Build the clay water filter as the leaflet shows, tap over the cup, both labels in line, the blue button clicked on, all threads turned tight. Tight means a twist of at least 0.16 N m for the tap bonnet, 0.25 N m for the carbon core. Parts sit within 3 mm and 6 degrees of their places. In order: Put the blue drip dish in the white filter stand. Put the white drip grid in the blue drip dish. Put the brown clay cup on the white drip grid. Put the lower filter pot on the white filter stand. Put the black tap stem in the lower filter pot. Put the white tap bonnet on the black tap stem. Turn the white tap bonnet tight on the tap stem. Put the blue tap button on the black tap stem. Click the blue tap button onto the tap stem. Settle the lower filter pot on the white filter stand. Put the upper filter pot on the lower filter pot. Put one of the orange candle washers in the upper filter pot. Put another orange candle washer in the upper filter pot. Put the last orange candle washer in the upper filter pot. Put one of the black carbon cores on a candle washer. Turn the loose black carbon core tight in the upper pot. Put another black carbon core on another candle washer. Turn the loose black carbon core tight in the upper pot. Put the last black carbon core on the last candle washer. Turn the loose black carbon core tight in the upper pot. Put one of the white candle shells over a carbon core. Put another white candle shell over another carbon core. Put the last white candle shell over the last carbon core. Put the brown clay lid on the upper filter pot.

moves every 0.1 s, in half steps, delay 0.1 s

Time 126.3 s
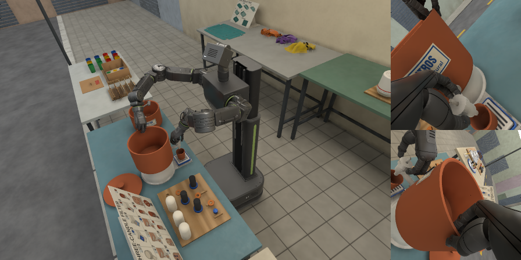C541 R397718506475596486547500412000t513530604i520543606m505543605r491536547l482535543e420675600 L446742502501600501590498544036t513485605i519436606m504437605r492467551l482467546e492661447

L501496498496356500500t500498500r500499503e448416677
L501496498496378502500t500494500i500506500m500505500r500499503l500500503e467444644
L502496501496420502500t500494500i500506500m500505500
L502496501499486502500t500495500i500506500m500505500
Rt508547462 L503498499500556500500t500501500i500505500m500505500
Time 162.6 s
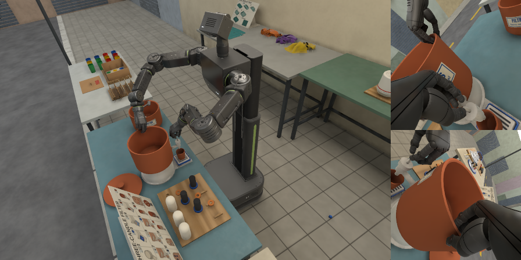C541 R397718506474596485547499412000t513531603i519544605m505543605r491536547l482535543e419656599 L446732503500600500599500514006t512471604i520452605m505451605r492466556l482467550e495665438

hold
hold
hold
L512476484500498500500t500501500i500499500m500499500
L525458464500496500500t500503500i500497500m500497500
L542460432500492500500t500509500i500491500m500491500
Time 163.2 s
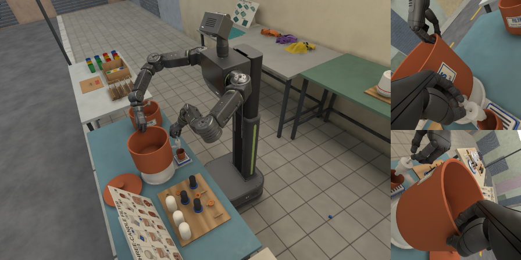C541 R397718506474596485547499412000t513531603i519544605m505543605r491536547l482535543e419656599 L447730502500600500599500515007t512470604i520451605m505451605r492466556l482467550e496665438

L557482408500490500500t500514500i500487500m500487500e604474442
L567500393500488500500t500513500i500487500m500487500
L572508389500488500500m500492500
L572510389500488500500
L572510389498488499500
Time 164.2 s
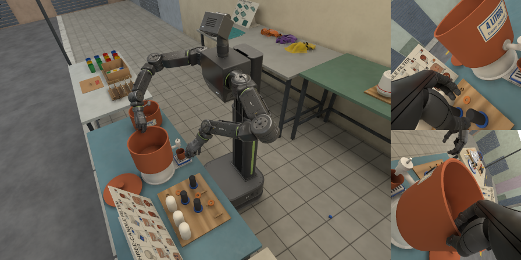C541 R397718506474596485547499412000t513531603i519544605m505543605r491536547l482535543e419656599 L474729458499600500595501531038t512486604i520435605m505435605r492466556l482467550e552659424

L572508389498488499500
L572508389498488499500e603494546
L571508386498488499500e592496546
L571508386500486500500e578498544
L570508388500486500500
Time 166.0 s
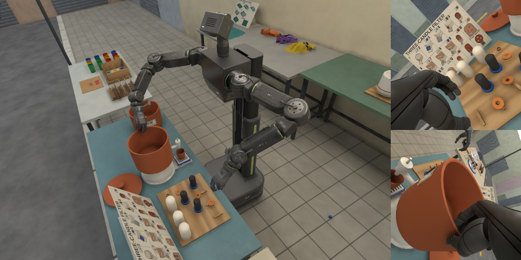C541 R397718506474596486547499412000t513531603i520544605m505543605r491536547l482535543e419656599 L502733412500600500588500547038t512486604i520435605m505435605r492466556l482467550e587654439

hold
hold
hold
L534514510506512494500
L572528517511526490500e520474517
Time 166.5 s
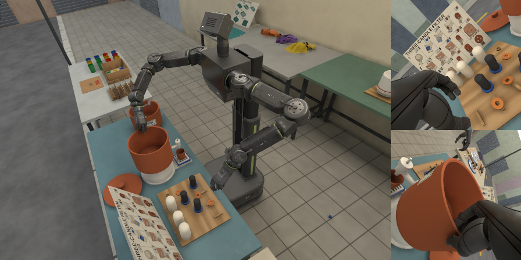C541 R397718506474596486547499412000t513531603i520544605m505543605r491536547l482535543e419656599 L502733412500600500588500547038t512486604i520435605m505435605r492466556l482467550e587654439

L604540522514536485500e522470521
R502500501 L614542522517540485500e526476523
L617544521517540485500e526490523
L616544523518542483500e526506523
L616544525519542484500e526516523
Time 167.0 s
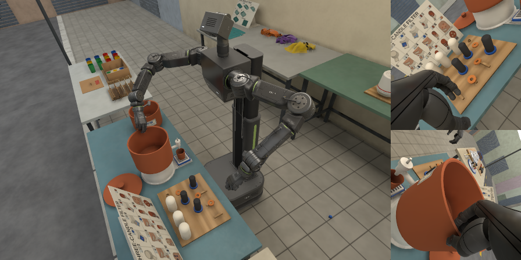C541 R397718506474596486547499412000t513531603i520544605m505543605r491536547l482535543e419656599 L524742417512599510596486522038t512486604i520435605m505435605r492466556l482467550e591649443

L615544527519542484500e522520521
L615544527519542484500
L616544525518542483500
L618544526518542483500
L616544525518542483500
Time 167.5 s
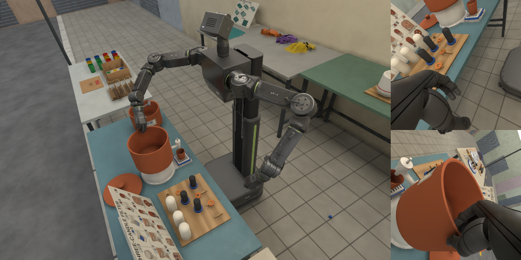C541 R397718506474596485547499412000t513531603i520544605m505543605r491536547l482535543e419657599 L549751422527595517596474490038t512486604i520435605m505435605r492466556l482467550e596653448

L610542524517540485500
L599538522515536483500
L581530518513530487500
L560522514509522489500
L535512508
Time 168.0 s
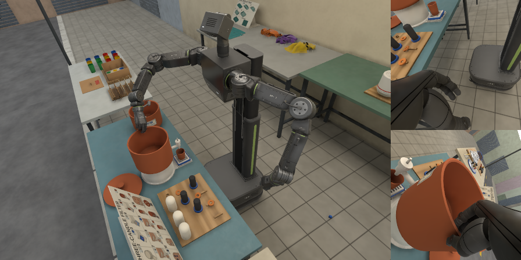C541 R397718506474596486547499412000t513531603i520544605m505543605r491536547l482535543e419657599 L570759427541589519587467463038t512486604i520435605m505435605r492466556l482467550e595656447

L516504505502506497500
hold
hold
hold
L498466503497496498500
L494440506492490497500
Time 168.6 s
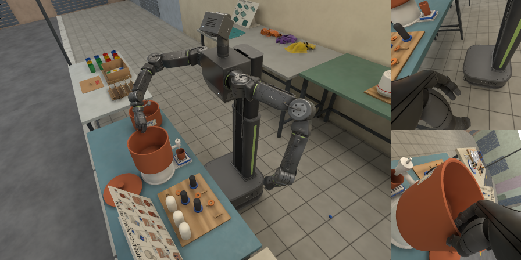C541 R397718506474596486547499412000t513531603i520544605m505543605r491536547l482535543e419657599 L573760427544588519585466459038t512486604i520435605m505435605r492466556l482467550e594656446

L489450510484480492500
L483486513479472489500
L479524515475466487500
L477544514475464487500
L479552515475464487500
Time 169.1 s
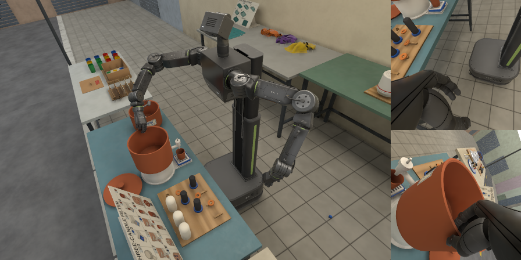C541 R397718506474596485547499412000t513531603i520544605m505543605r491536547l482535543e419657598 L571755429547587515587458476038t512486604i520435605m505435605r492466556l482467550e597649449

L477552514473464486500
L478554517472464488500
L475554517474464489500e440512449
Re503502499 L475556522476464490500e448526458
Re503502499 L475556522476464490500e461542471
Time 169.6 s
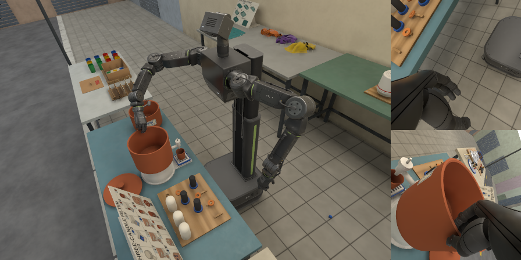C541 R397718506474596486547499412000t513531603i520544605m505543605r491536547l482535543e419657599 L566767431552584512584447508038t512486604i520435605m505435605r492466556l482467550e588649440

L475554517474464489500e459550475
L474554512472464488500e434548461
L473552509471464486500e408546452
L475554510472462488500e391552451
L475554513471462489500e390560462
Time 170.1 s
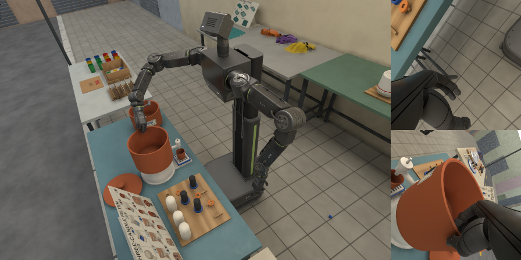C541 R397718506474596486547499412000t513531603i520544605m505543605r491536547l482535543e419657599 L561778435558581511573443538038t512486604i520435605m505435605r492466556l482467550e576658432

L474556515471462489500e400568475
L474556515472464488500e409574488
L475558517473464486500e423578499
L478556517475464487500e434578508
L478556517475464487500e443580516
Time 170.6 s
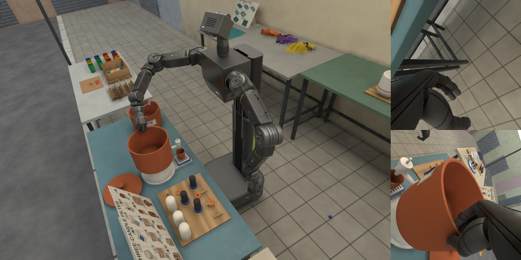C541 R397718506474596486547499412000t513531603i520544605m505543605r491536547l482535543e419657599 L556790437562578511554447566038t512486604i520435605m505435605r492466556l482467550e555672427

L476556516472464488500e450578523
L476556516473464486500e453580530
L479554515473464486500
L479554515475464487500
L479552515475466487500
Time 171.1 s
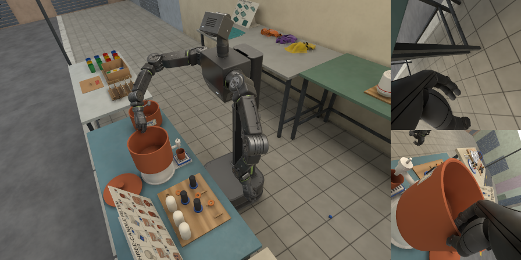C541 R397718506474596486547499412000t513531603i520544605m505543605r491536547l482535543e419657599 L551802440566574514529457586038t512486604i520435605m505435605r492466556l482467550e544689432

L480546513479470489500
L486530510485480493500
hold
hold
hold
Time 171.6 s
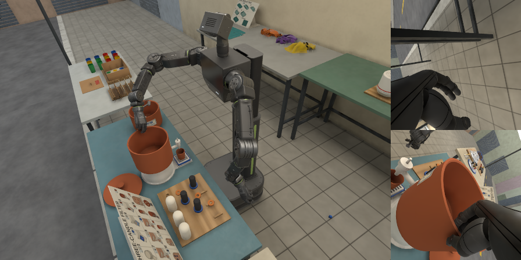C541 R397718506474596486547499412000t513531603i520544605m505543605r491536547l482535543e419657599 L548810442568571518508468594038t512486604i520435605m505435605r492466556l482467550e537700439

hold
hold
hold
L501498498
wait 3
Rt505538476i495481489m498479485
Rt501515495i499493497m499492496
Rt500499500i500501500m500501500
Ri500502500
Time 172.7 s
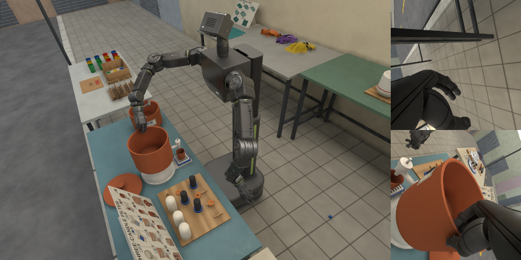C541 R397718506474596486547499412002t513529604i520544605m505543605r491536547l482535543e419657599 L548810442568571518509468594038t512486604i520435605m505435605r492466556l482467550e537700439

Rt500499499i500502500m500502500
Rt500499499i500502500m500502500
Rt500496500i500506500m500507500r500499501l500500501
Rt500491501i500511501m500513500l501498502
Rt500493501i500510500m500511500r500500504l500498504 L502500501
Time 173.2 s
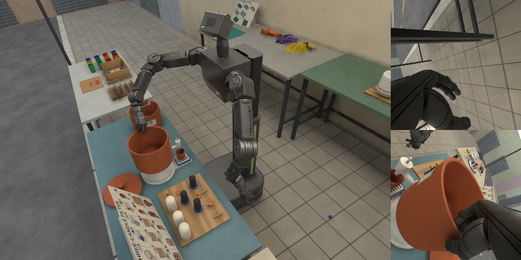C541 R397718506474596486547500412011t513526603i520549605m505549605r491535547l482535543e419657599 L548810442568571518509468594038t512486604i520435605m505435605r492466556l482467550e537700439

Rt500497501i500506500m500506500r500499504l500499503
Rr500499506
Rl500501503
R501496503r500500504 L499492502
R501482503r500500502 L488462500500502504500
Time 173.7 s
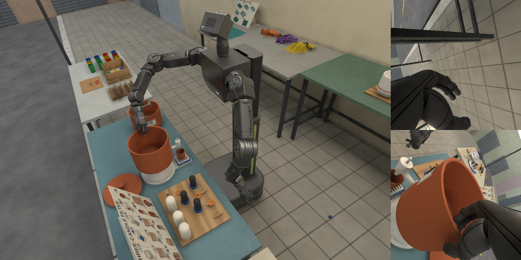C541 R397718506474596486547500412024t513521605i520557605m505558605r491534554l481534548e419657599 L548811442568571518509468594038t512486604i520435605m505435605r492466556l482467550e537700439

R501464503 L474430500501506510500
R502448504500502500500 L449408499504510519500
R503442507499504497500 L427404499506514528500e531416454
R504450509501510494500 L412404497509516534500e533416459
R503462514501514491500e502468508 L407406498508518536500
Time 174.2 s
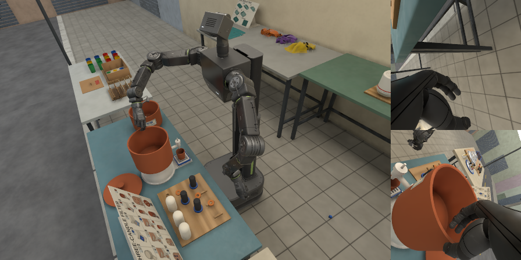C541 R397710506475596486546499411024t513521605i520557605m505558605r491534555l481534549e419653600 L539796441560578515518468593038t512486604i520435605m505435605r492466556l482467550e541689432

R502474515502518489500e503472511 L405406497509518539500
R501480517502520489500e503476511 L405406497509520539500
R503482518502520489500e501486513 L405406497509518539500
R503484518504518490500e503484511 L405406497507520538500
R503484518502518489500 L405406497507518538500
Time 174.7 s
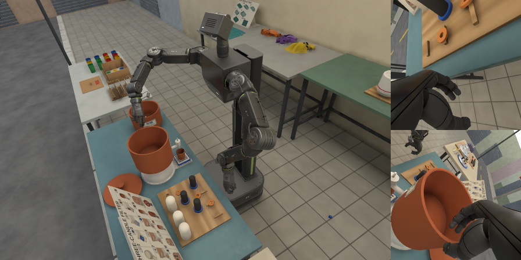C541 R397705509480598490534498406024t513521605i520557605m505558605r491534555l481534549e419648603 L518777440539591514539470587038t512486604i520435605m505435605r492466556l482467550e550674426

R503486518502518489500 L406408496507520538500
R503484518502520489500 L406408496510518537500
R503484518505520489500 L406408496510518537500
R503484518505518489500 L406408496510518537500
R502484515502518489500 L406410496509520539500
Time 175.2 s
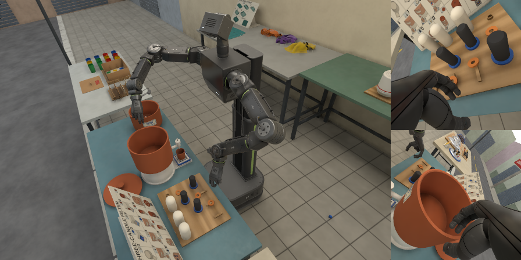C541 R398702513487599495520498402024t513521605i520557605m505558605r491534555l481534549e420644606 L498758439517597516557477579038t512486604i520435605m505435605r492466556l482467550e558664426

R502486515502518489500 L406410496507520538500
R501484517502520489500 L406410496507518538500
R503484518502520489500 L408410497509518539500
R503484518502518489500 L411412496509518539500
R503484518502518489500 L416418495508516536500
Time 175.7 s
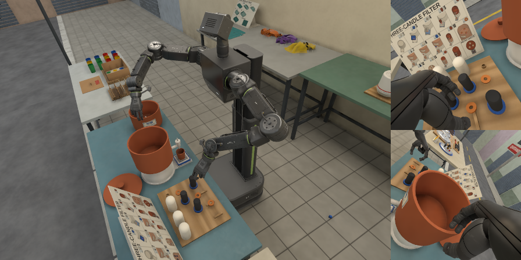C541 R398699516495600498506498400024t513521605i520557605m505558605r491534555l481534549e421641608 L477740438493597522572490569038t512486604i520435605m505435605r492466556l482467550e562660427

R503484518502518489500 L427428497507514530500
L452452498504510519500
L476474501
R502498504501502498500
hold
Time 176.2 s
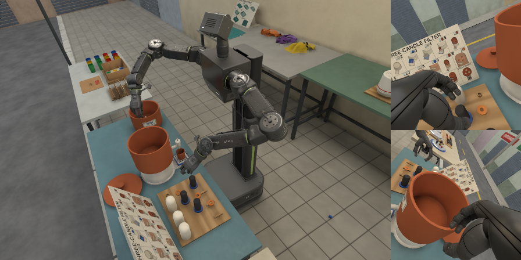C541 R398697518500600499497499400024t513521605i520557605m505558605r491534555l481534549e422639611 L464728438479594526578500562038t512486604i520435605m505435605r492466556l482467550e561659426

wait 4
L502500504
R501500503
hold
hold
hold
Lt501501500i500499500
Lt501506501i499493502m499507497
Lt500515501i496484501m499521483
Lt500521499i495479499m500527466
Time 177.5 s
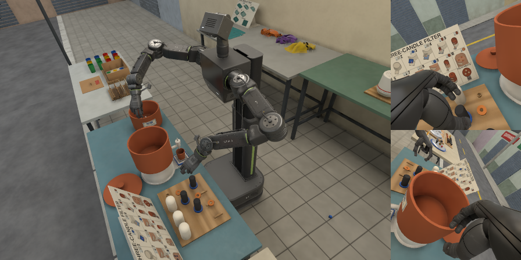C541 R398697518500600500497500400024t513521605i520557605m505558605r491534555l481534549e422639610 L464728438479594526578500562040t513487605i520433606m505437605r492466556l482467550e561659426

Lt500519498i494483497m500518466
Lm501508477
Lm501502489
Lm500501494
hold
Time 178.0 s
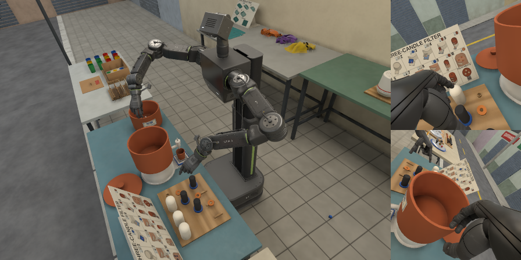C541 R398697518500600500497500400024t513521605i520557605m505558605r491534555l481534549e422639610 L464728438479594526578500562060t513510603i513411604m505463566r492466556l482467550e561659426

B500500501
B500502505
B500504512
B500505519
B500507525
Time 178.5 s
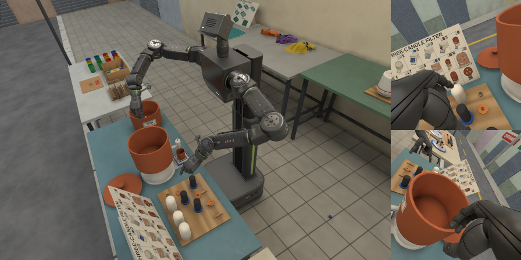C541 R399697516500600499498499400024t513521605i520557605m505558605r491534555l481534549e421639608 L466728436479594526577500564061t513510603i513411604m505463562r492466556l482467550e563659426

B500509530
B500511536
B500512542
B500514548
B499516554
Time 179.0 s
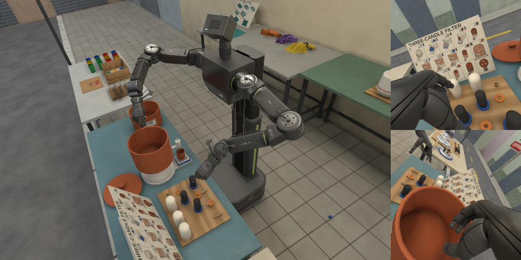C541 R407697496500600500510500400024t513521605i520557605m505558605r491534555l481534549e418639590 L483728425476594523569500572061t513510603i513411604m505463562r492466556l482467550e580659426

B499517559
B499518563
B500520567
R501498503 B499521571
B499522575
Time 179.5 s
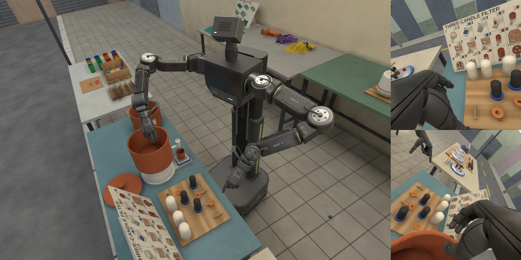C541 R427697462500600500531500405024t513521605i520557605m505558605r491534555l481534549e417639557 L517728409471594518552500585061t513510603i513411604m505463562r492466556l482467550e611659431

B499523579
B499524582
B498525584
B498525586
B498526587
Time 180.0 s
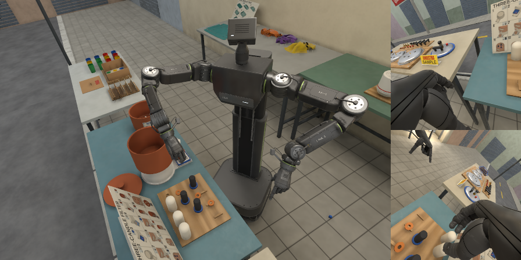C541 R469697422501600500559500419024t513521605i520557605m505558605r491534555l481534549e432639505 L570729400467594508523500597061t513510603i513411604m505463562r492466556l482467550e657659453

B499526589
B499526589
B498526590
B498526589
L500498504 B498526589
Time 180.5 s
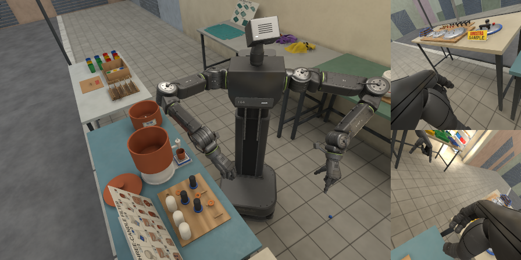C541 R522697397501600500582500442024t513521605i520557605m505558605r491534555l481534549e461639464 L625729408466594497491500600061t513510603i513411604m505463562r492466556l482467550e691659487

B499525587
B499525586
B499524584
B498524581
B498523578
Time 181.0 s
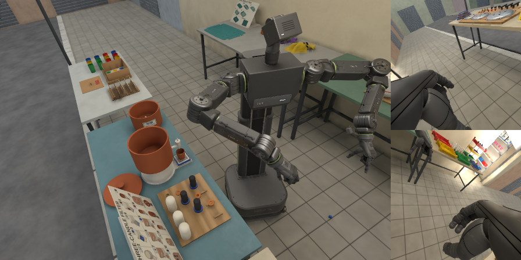C541 R573697390500600500595500468024t513521605i520557605m505558605r491534555l481534549e491639439 L669729429469594488463500593061t513510603i513411604m505463562r492466556l482467550e708659518

B499522575
B499521571
B499520567
B499518563
B500517558
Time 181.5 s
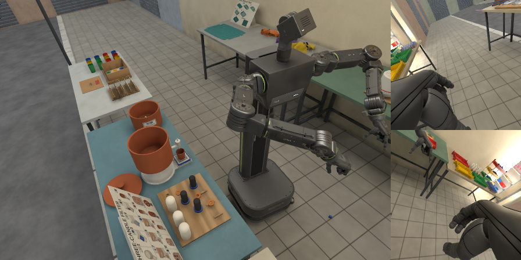C541 R621697397500600500600500494024t513521605i520557605m505558605r491534555l481534549e529639423 L703729460473594480440500580061t513510603i513411604m505463562r492466556l482467550e717659556

B500515553
B500514547
B500512542
B500511536
B500509530
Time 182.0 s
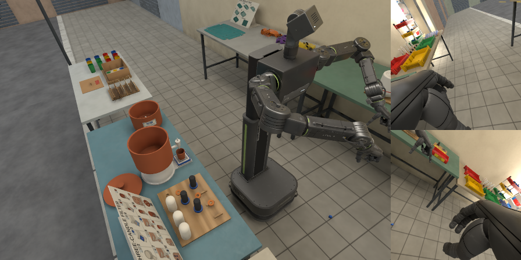C541 R652697409500600500599500512024t513521605i520557605m505558605r491534555l481534549e558639417 L722729487477594475426500567061t513510603i513411604m505463562r492466556l482467550e718659583

B500507524
B500505518
B500503512
hold
hold
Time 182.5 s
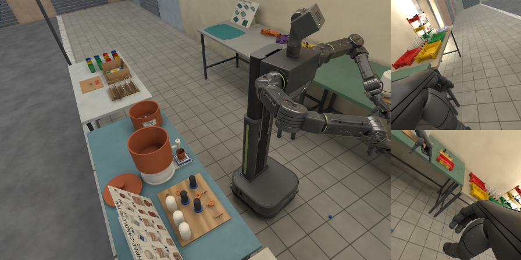C541 R665697416500600500598500520024t513521605i520557605m505558605r491534555l481534549e570639417 L728729499479594473421500561061t513510603i513411604m505463562r492466556l482467550e716659595

hold
R497500501 L497500501
R499504502 L499504502
R499510502e503514499 L499512502e501514498
R497520501e503524499 L497520501e501524498
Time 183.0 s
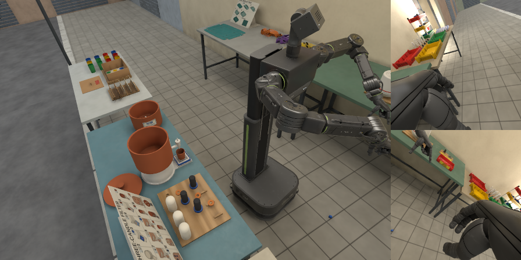C541 R665697416500600500598500521024t513521605i520557605m505558605r491534555l481534549e570640416 L728729499479594474421500561061t513510603i513411604m505463562r492466556l482467550e716659595

R497528501e502532501 L497528501e501534498
R497536501e502540501 L497534501e501538498
R497544501e502548501 L497542501e501546498
R496552502e503556499 L497550501e501554498
R497558501e503560499 L497558501e502560497
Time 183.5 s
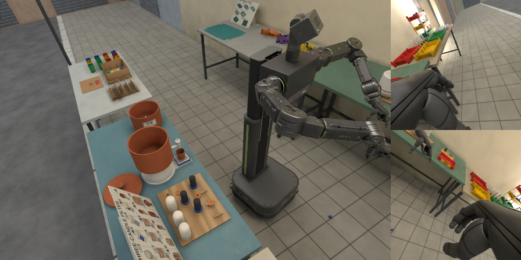C541 R666704416500600500598500521024t513521605i520557605m505558605r491534555l481534549e570646417 L728735499479594474421500561061t513510603i513411604m505463562r492466556l482467550e716665595

R497566501e503564499 L497566501e503562495
R497568501e504566498 L497570501e503564495
R497564501e503562499 L497564501e503560495
R497558501e503560499 L499558502e502558497
R497556501e503558499 L500552500e501558498
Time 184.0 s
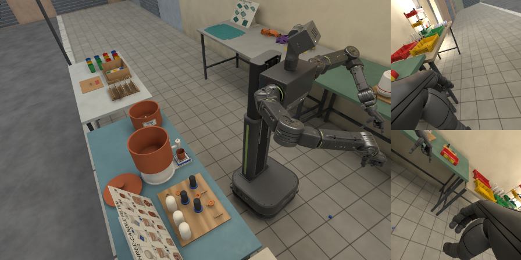C541 R666717416500600500598500521024t513521605i520557605m505558605r491534555l481534549e571659416 L728749499479594474421500561061t513510603i513411604m505463562r492466556l482467550e717678595

R496554502e503558499 L497554501e501558498
R497554501e503556499 L497554501e501556498
R497552501e503554499 L497552501e502554497
R497550501e503554499 L497550501e501552498
R499548502e503552499 L497548501e501552498
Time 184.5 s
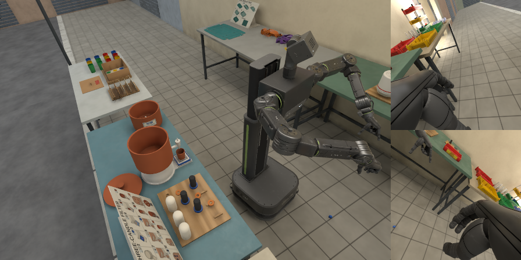C541 R665730416500600500598500521024t513521605i520557605m505558605r491534555l481534549e571673416 L728762499479594474421500561061t513510603i513411604m505463562r492466556l482467550e717692595

R499548502e503552499 L497548501e501550498
R497548501e503550499 L499548502e502548497
R497546501e502548501 L499546502e501548498
R497550501e502552501 L500548500e501552498
R497554501e503558499 L498552499e501556498
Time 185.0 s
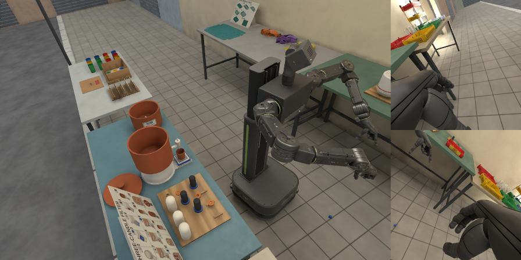C541 R665740416500600500598500521024t513521605i520557605m505558605r491534555l481534549e571681416 L728771499479594474421500561061t513510603i513411604m505463562r492466556l482467550e717700595

R497554501e503558499 L498554499e502556497
R497552501e503556499 L497554501e501554498
R497550501e503554499 L497550501e501554498
R499550502e503554499 L497550501e501552498
R499546502e503550499 L497546501e501550498
